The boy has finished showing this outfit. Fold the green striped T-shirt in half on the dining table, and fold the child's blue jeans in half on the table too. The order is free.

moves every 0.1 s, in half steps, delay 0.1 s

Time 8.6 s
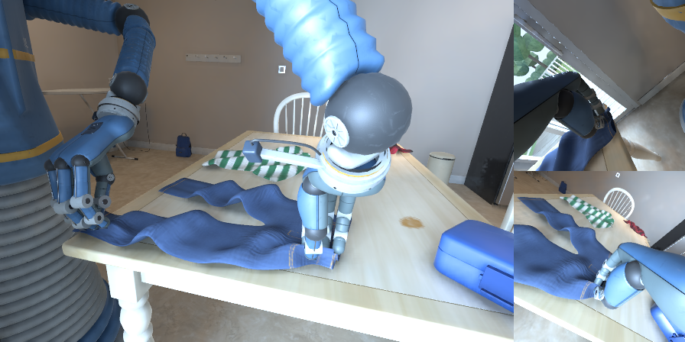C519 R527574361501600506522494597002t529568693i537594698m507596698r478595694e461429353 L413574381516597483532511594000t528432693i537406698m507406697r478405694e387459511

Rt501516494m501492498r500498500 Lt501484494m500505498r500502500
Rt501517493i500485495r500498500 Li500515495m501506498r500502500
Rt501518493m500492497 Lt502483494i500516495r500502500
hold
R496498500i500485495 Lm500506498
R496496500i500484495r500499500 L498500502t501482493i499517494r500501500
L498498502m500507498
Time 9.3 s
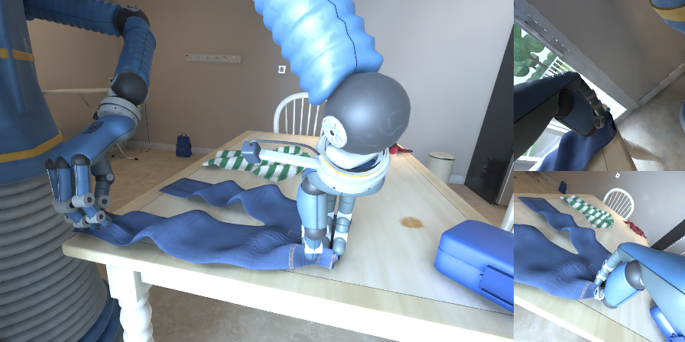C519 R527574361501600506522494597001t529567694i537594699m507594699r478592694e461428353 L413574381515597482532512594000t528432694i537406699m507407698r478408694e387460512

R496494500t501519493m501492497 L498496502r500501500
R496492500i499484494 L498494500t502481493r500501500
R496490500r500499500 L498494500i500518494
R496490500500500500500t501520493i499483494m500491497 L498492500m500507497r500501500
R496490500t501520492 Lt502480492r500501500
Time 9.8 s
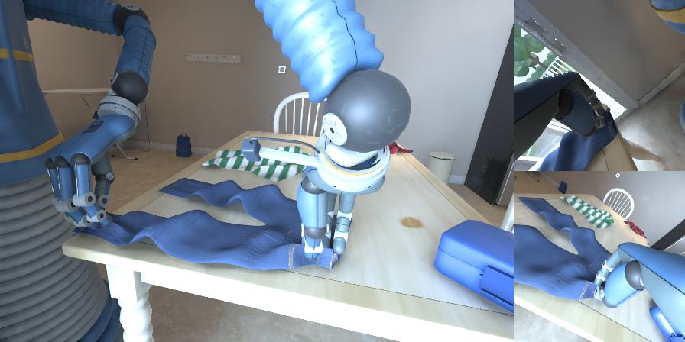C519 R527573361501600506522494597001t529567694i537594699m508594699r478590694e461427353 L413573381516597483532512594000t528432694i537406699m507408699r478410694e387459512

R498490500 L498492500
R498490500t501521492i499482494m500491496r500499500 L496492502i499519493r500501500
L496492500
R496490502i500481494 L496492502
R496486502i500481493m501490496r500499500 L498484502
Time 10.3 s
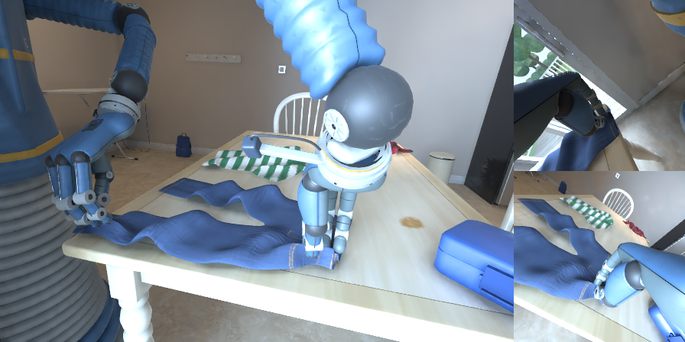C519 R527572361501600506522494597001t528567695i536594700m507593699r478589694e460427353 L413572381516597483532512594000t528432694i537406699m507409698r478411694e388458512

R498476502t502522491i500480493e500506496 L498470504
R500464506r500498500 L498452510
R504452512m501490496 L498434518
R510444520496504502500 L500422534496500502500e494476548
R516440530492508502500 L502418550492498504500e487496574
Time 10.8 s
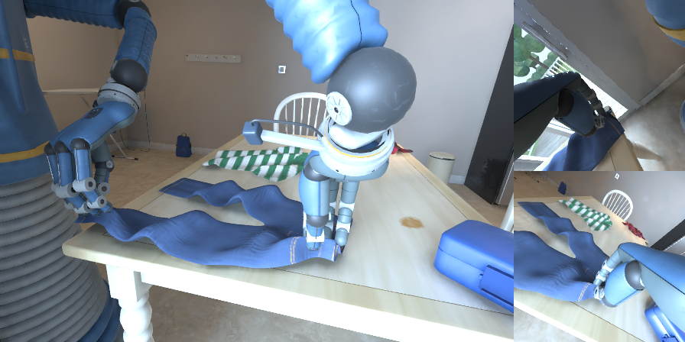C519 R528566362502600506522494597000t529567695i537594700m507593700r478587694e459420354 L413563384516597482532512594000t528432694i537406699m507409698r478411694e388449517

R522442538486514504500m500490496 L505422568488498508500
R526444544482518504500t501523491 L507426576486498510500m501507497
R530452546482520504500 L507436582486498512500
R530458546482518502500i499480493 L507444582486498512500
R528464542484516502500 L507452580486498510500
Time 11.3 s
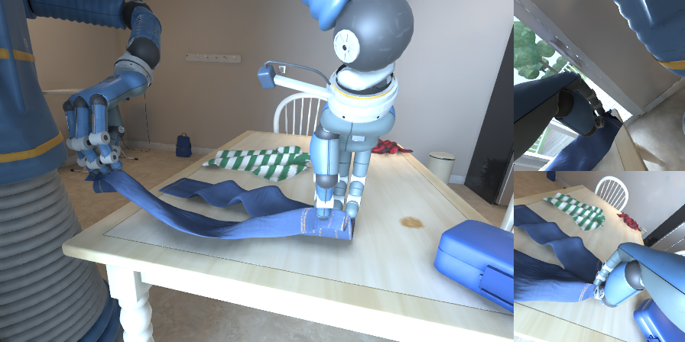C519 R534554370498600494535506594000t529567695i537594700m507593700r478587694e458409370 L415546399511596473530523593000t528432694i537406699m507409698r478411694e381452542

R524468540486514502500m501489495r500499500e501500564 L505460574488498510500
R522474534488512500500t502524490 L503470566490498508500
R518478530492508498500 L502478554494498506500
R512484522494504498500 L500486540
R506490512 L498492520500500502500
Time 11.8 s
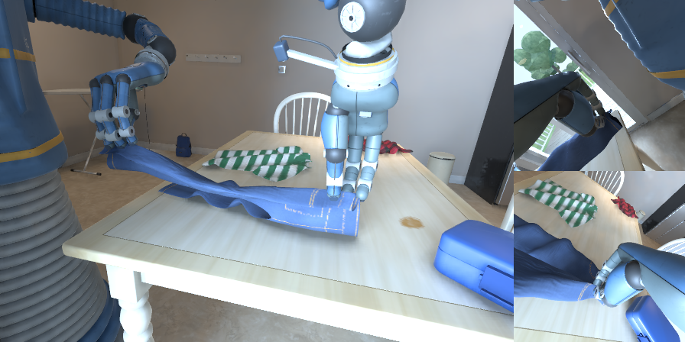C519 R540549378495599485544516589000t529566695i537593700m507592700r478587694e457406382 L416538414507593464527533591000t528432694i537406699m507409698r478411694e372458556

L496496506
hold
hold
hold
hold
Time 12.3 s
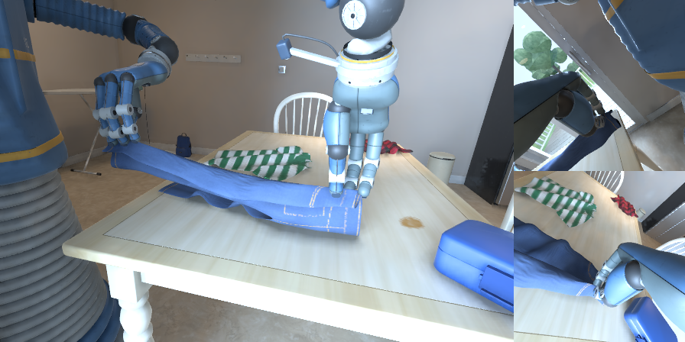C519 R541549379495599484544516588000t529566695i537593700m507592700r478587694e457406383 L416538416506593465526533591000t528432694i537406699m507409698r478411694e372458557

hold
R496494500
hold
hold
hold
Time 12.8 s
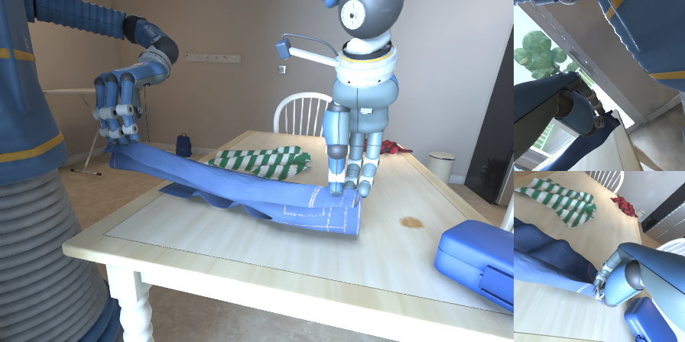C519 R541549379496599484544516588000t529566695i537593700m507592700r478587694e457406383 L416538416506593465526533591000t528432694i537406699m507409698r478411694e372458557

hold
hold
hold
hold
hold
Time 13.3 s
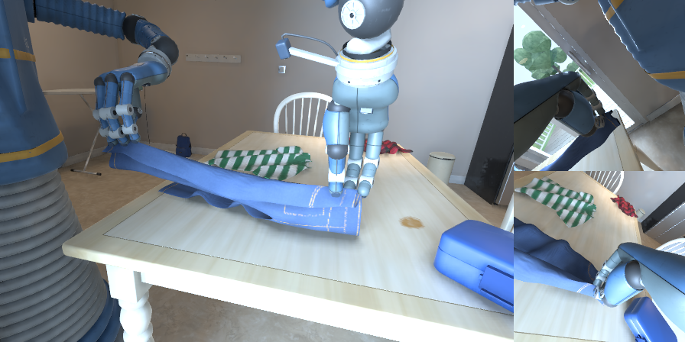C519 R541549379496599484544516588000t529566695i537593700m507592700r478587694e457406383 L416538416506593465527533591000t528432694i537406699m507409698r478411694e372458557

R496494500
hold
L498496502
R504502510498504500500 L508506518496500502500
R514512526492510500500 L522522542492498504500e480566512
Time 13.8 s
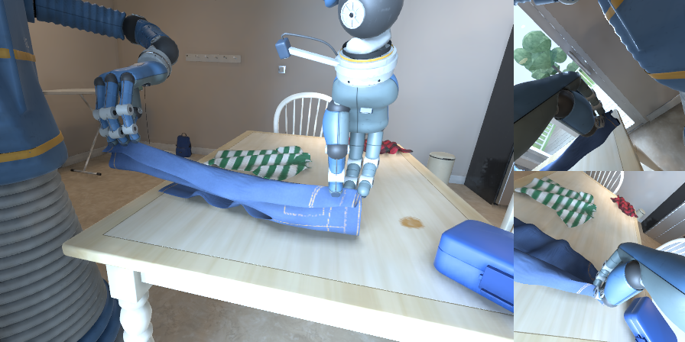C519 R541548379496599484544516588000t529566695i537593700m507592700r478587694e457406384 L416537416506593465527533591000t528432694i537406699m507409698r478411694e372459557

R524524542486516502500 L539542566488498508500e466598518
R528530550480520504500 L547554580484496510500e462608514
R530534552478522504500 L551560584480496512500
R528536550478524502500 L551564582480496512500
R528538548478522500500 L549568578482496510500
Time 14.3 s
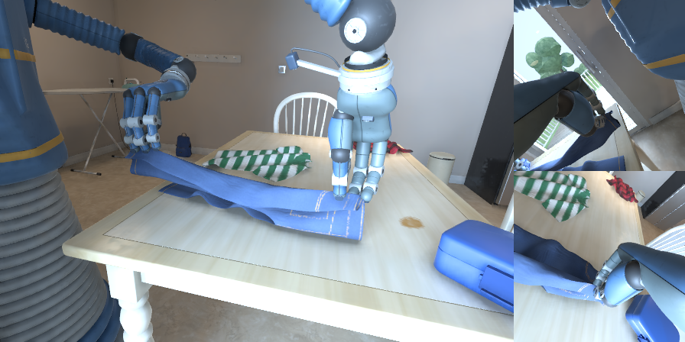C519 R547555388488596473555529578000t528566695i537593700m507592700r478587694e458418402 L426548431500589453522545586000t528432694i537406699m508409698r478411694e363481561

R528540546480522500500 L547570576486496508500
R526540546484516500500t502525490 L541568570490496508500
R522538540488512500500 L539562562494496506500
R516530532492506498500 L530550550
R510522522 L522538536502498500500
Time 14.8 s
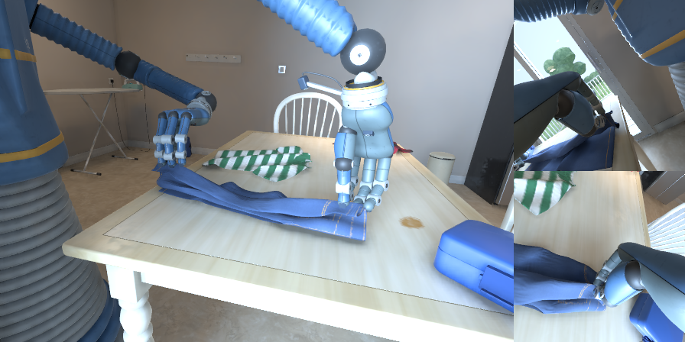C519 R553565397481591463565540565000t528566696i537593700m507592700r478587694e457437414 L437564448494582443516557580000t528432694i537406699m508409698r478411694e361494554

R504512514t501520492i499483494m501492496r500501500 L512522522t501484495i499516495m500505498r500499500
Rt500504498i500493497m500498498r500506500 Lt499499500i500507498m500500499r500495500
Rt499490501i500502499m500504499r500510500 Lt498512503i500499500m500495501r500492500
R496494500t498486503i500505500m500505500r500510500 Lt498516503i500496500m500494501r500492500
Rt498486503i500507501m500506501 L498496500t499516503m500494501
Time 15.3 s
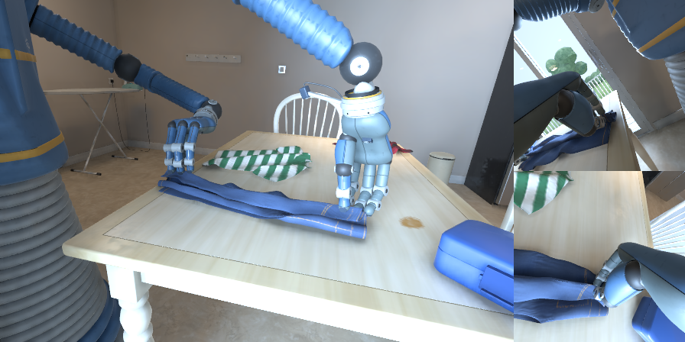C519 R555568399482591462565540564006t527561696i537592699m507594699r478594694e457439415 L439568451495582443516557581005t527438696i537407699m507406699r478405694e362494553

Rt499493502i500504501m500503501 Lt500507501m500498500
hold
Lt500501500i500499500m500499500r500498500
R504494516t501495500i500506500m500506500r500507500 L504496516t500506500i500494500m500494500r500493500
R514492540 L514494536
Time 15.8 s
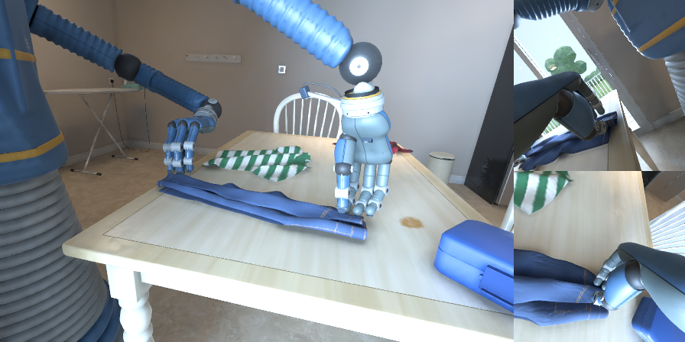C519 R555568400482591462566540564021t526551699i537598700m507598700r478598694e457439415 L439568451495583444516556581021t527449698i537402700m507402699r478401694e362494553

R524478560r500505500 L524484556t500504500
R527458566 L529468566e520488480
R516428552 L522444552
R500408528e502474496 L510420528
R482404512e494446510 L502412504
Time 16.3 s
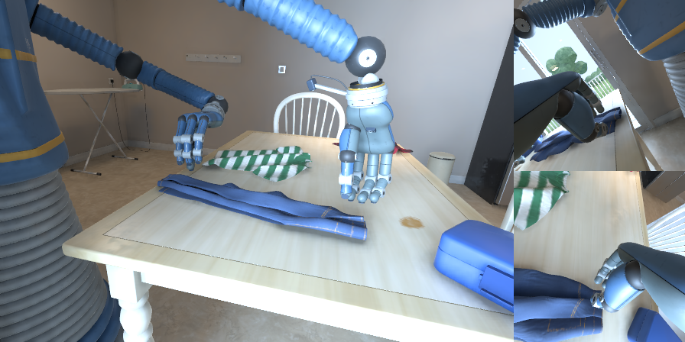C519 R561560412481590462565541564032t527546699i537604700m507604700r478605694e456439417 L445562463495582443516557581032t526454698i537397700m507396699r478395694e363489555

R464416508 L502412494
R456440512 L504430490
R458456512 L506444490
R470472510 L504466492
L502482496
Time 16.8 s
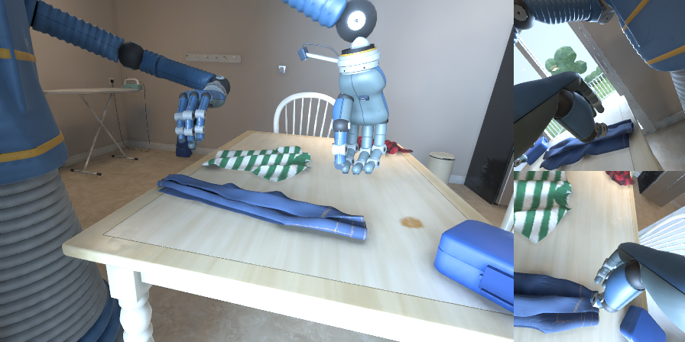C519 R554545414483591462566539564032t527546699i537604700m507604700r478605694e450422425 L447545462495583445516556582032t526454698i537397700m507396699r478395694e364481559

hold
hold
hold
R494494500
hold
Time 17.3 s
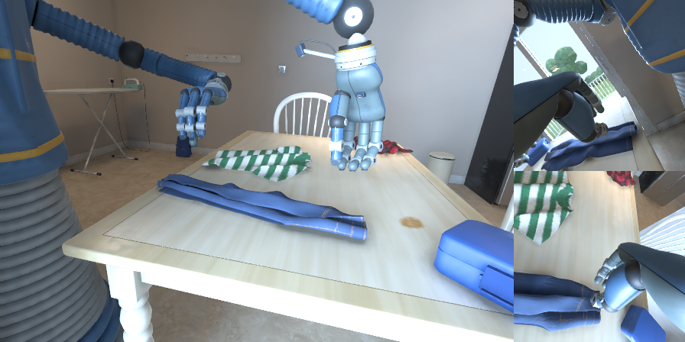C519 R553544414482591462565540564032t527546699i537604700m507604700r478605694e450422425 L447544462495583444516556581032t526454698i537397700m507396699r478395694e365481559

hold
L494496500
hold
hold
hold
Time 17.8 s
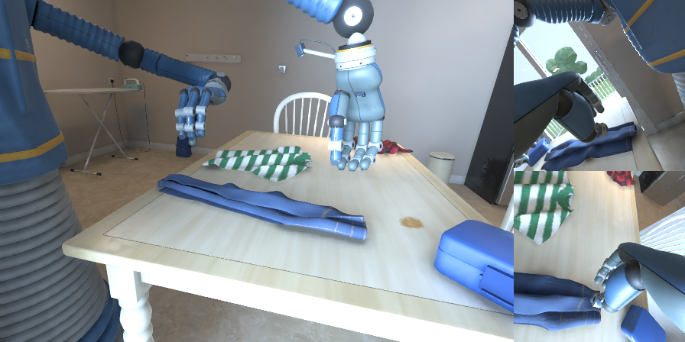C519 R553544415482591462565540564032t527546699i537604700m507604700r478605694e450422425 L447544462495583444516556581032t526454698i537397700m507396699r478395694e364481559

R468496484508494498500t500506500i500494500m500494500r500495500 L498498474508500498500t500494500i500505500m500505500r500505500
R438498466516488496500 L498498446518498498500
R412502449526484492500t500504499i500498499m500499499r500495500 L497500418532496498500i500505500m500505500r500505500
R404504445532480490500t500502499i500498499m500498499e513402392 L497504412540494498500t501493499i500504499m500501500e546440460
R408514449536476490500i500499500e525422354 L499512414544494496500t500499500i500501500m500501500e552436448
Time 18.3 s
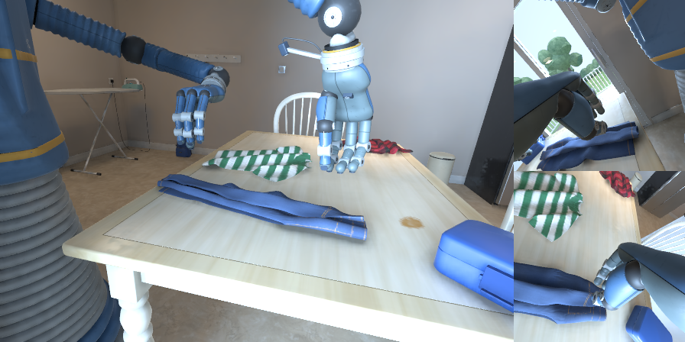C519 R540546407490596473561527575022t527552698i537599699m507600699r478599694e448404415 L447546450496591459515541590019t527448698i537402700m507402699r478401694e370473555

R414524455536476492500e532456334 L499522422542494496500e555436435
R424538461536476494500e536498330 L501534430542494496500e553436424
R430550463536476494500 L501548436540494496500e551450410
R440566468530480496500 L500564444532496496500
R450578472522486496500 L498576454522498496500t500501500
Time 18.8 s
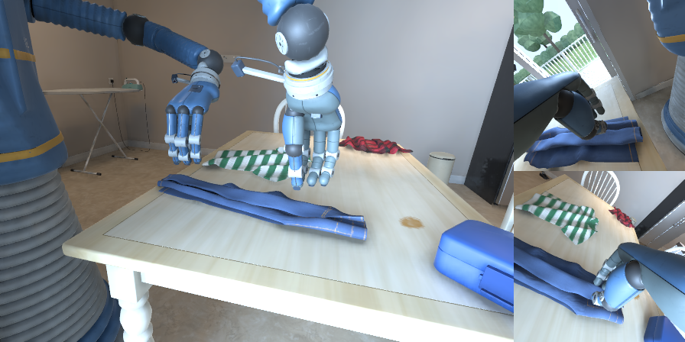C519 R523556399501600498545501589020t527552698i537598700m507598699r478599694e454398376 L448557435498600491511509599019t527447698i537402700m507402699r478401694e381459538

R466576484 L498578474512498496500
R482562496 L498564492
R500534516 L506538514
R512512538 L512514532
R520498552 L518498544498500498500
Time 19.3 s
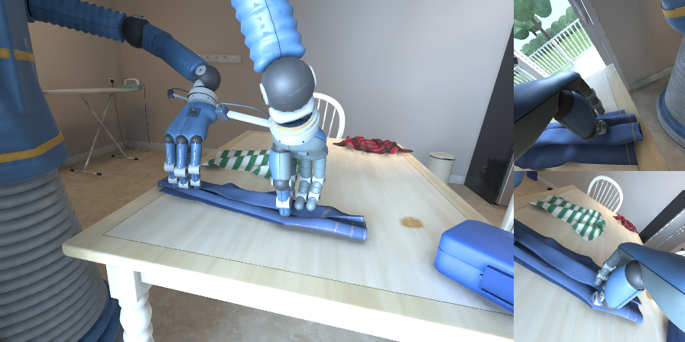C519 R521570400502600504543496590020t527552698i537598700m507598699r478599694e458409371 L449570434499600497511503599020t527448698i537402700m507402699r478401694e382463532

R524494560500500500500 L518496548
R522496558e508532542 L520498548
R524496556e508532538 L520498548
R524496554 L520496546
R524494558 L518490544
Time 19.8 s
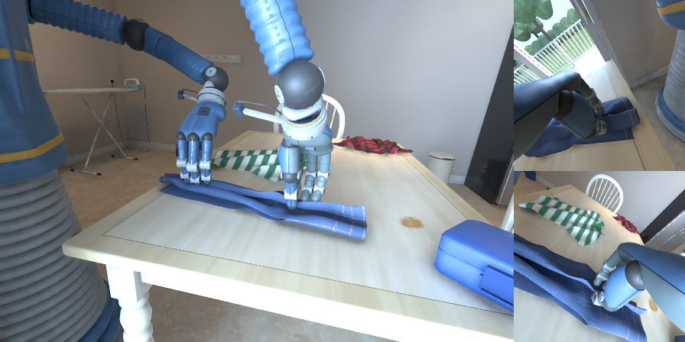C519 R527569413501600504543496590019t527552698i537596699m507598699r478599694e459412381 L455570445499600495511505599020t527448698i537402700m507402699r478401694e381465535

R522490556 L514480538
R520482550i500501500 L512466532e502498496
R516462540 L508452524
R508446528 L504448518
R506436520 L502446514
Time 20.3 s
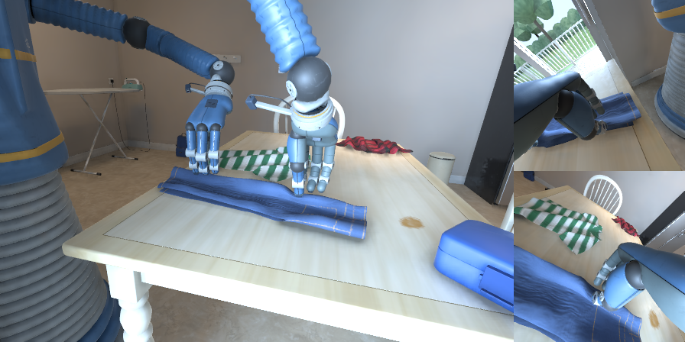C519 R532564424501600503543497590020t527552698i537598700m507598699r478599694e458411389 L458563452499600496511504599020t527448698i537402700m507402699r478401694e381461538

R504436516 L504446512
R504442514e492484516 L502450512
R504448512 L502458512
R502464508 L500472508
L498486502
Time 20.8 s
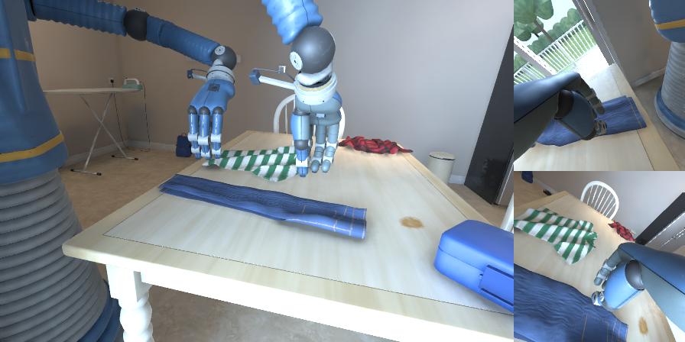C519 R533552428502600504543496590020t527552698i537598700m507598699r478599694e455402391 L459552455499600496511504599020t527448698i537402700m507402699r478401694e381455541

hold
hold
hold
R492494514500498500500t499495500i500504500m500505500r500505500 L496496512500490500500t500505500i500496500m500495500r500496500
R488494526500496500500t499486500i500513500m500513500r500513500 L496494524500478500500t500513500i500487500m500487500r500487500
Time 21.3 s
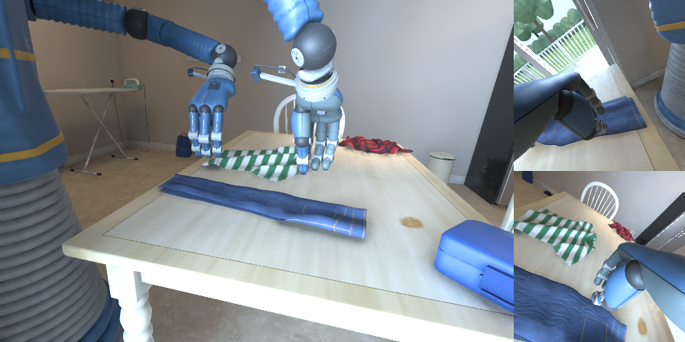C519 R533552428501600504542496590021t527551698i537599700m507599699r478600694e455402391 L459552455499600496509504599022t527449698i537402700m507401699r478400694e380454541

R482492540500492500500t500483500i500516500m500516500r500513500 L498494538500466500500t500516500i500484500m500484500r500486500e476494550
R480492542498492498500r500512500 L496492540500460498500r500488500
R480492542500492498500t500494500 L496492538500458500500
R482492540500492500500 L496490536498458500500
R484492536500490500500 L498490534498458500500
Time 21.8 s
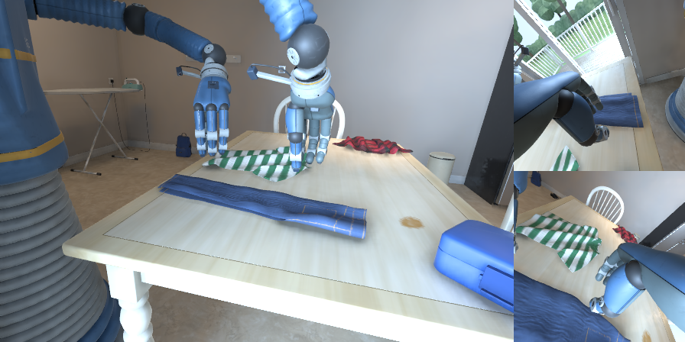C519 R530551437502600503537496593054t526535698i537615700m507615699r478616694e453401397 L460552464500600497478503598053t526465698i537386700m507385699r478384694e374447555

R484492536500490500500 L496492532498458500500
R484492536500490500500 L496492532500458500500
R484490534500492500500e502518518 L496490532500458500500
R484490534500492500500e504520518 L496490530500458500500
R484490532500492500500e502520520 L496490528500460500500
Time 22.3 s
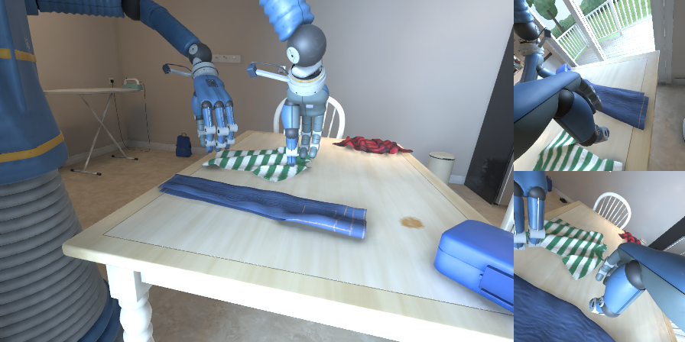C519 R527550446501600503529497596054t526534698i537615700m507615699r478616694e452401401 L460551471501600496445504584053t526465698i537386700m507385699r478384694e370430560

R484492530502492500500e502522526 L496490526502460500500
R484492530502492500500e502524526 L496492524502460500500
R486492530500490500500e502524526 L496492524502460500500
R486492530500490500500e502524524 L496492524502460502500
R486494532500490498500 L496492526504458502500
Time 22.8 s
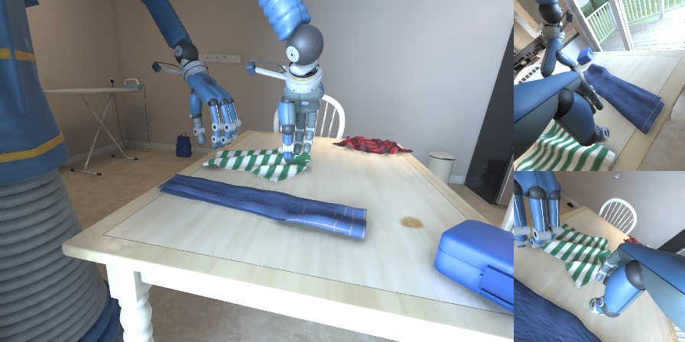C519 R524549453500600503522497597054t526534698i537615700m507615699r478616694e451402406 L460550477503600495420505560053t526465698i537386700m507385699r478384694e372404544

R486494530500492498500 L496494526504458502500
R486494530500492500500 L496496524504458502500
R486492528500492500500 L496496524504460502500
R486494530500492500500 L498496522504460502500
R486494528500492498500 L496496522506460502500e507488388
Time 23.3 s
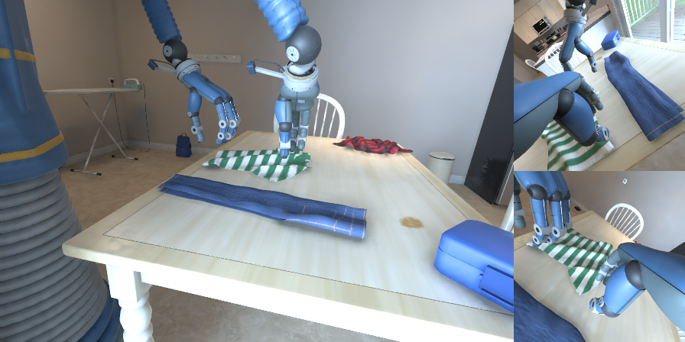C519 R522549460500600503515497599054t526534698i537615700m507615699r478616694e450403411 L460549484503600496404504529053t526465698i537386700m507385699r478384694e374389513

R488494524500492500500 L498498518504462502500e505496416
R488494522500492500500 L496498514504466502500e506504452
R490496520502494500500 L496500512502468500500e506508482
R490498522502494500500 L494502512502470502500e508512496
R490500520500494500500 L494504512502468502500e508514498
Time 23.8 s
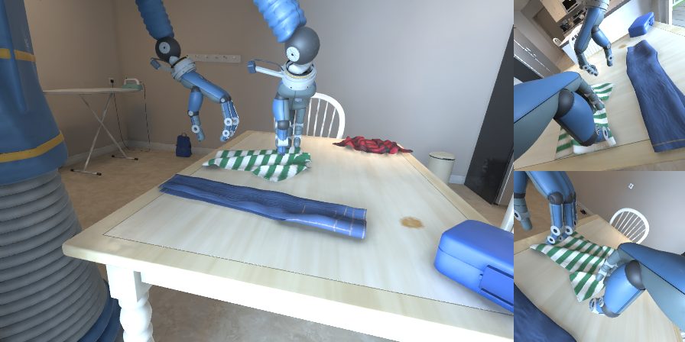C519 R520549465500600503509497600054t526534698i537615700m507615699r478616694e449404414 L460548489504600499400504500053t526465698i537386700m507385699r478384694e374387502

R488498522500492500500 L496502512502466502500e508514500
R486500522500492498500 L494504512500464502500e510518500
R488500524500492498500 L494504514500462502500e512520500
R488502524500492500500 L496506516500460500500e514524498
R488504526500490500500 L496508516500460500500e516528498
